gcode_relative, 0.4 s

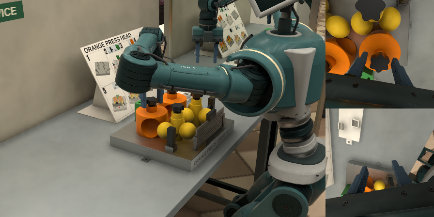R 339 -141 209, -1 1 -100, -88 -47 1, 54. L 370 193 147, 0 0 -100, 36 93 -1, 54. Base. Camera -269 1196 644, 47 -79 -40, -86 -52 1

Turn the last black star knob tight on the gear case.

T2 G91 G1 X4.8 Y7.3 Z34.6 A0.0 B0.0 C1.7 S54.0
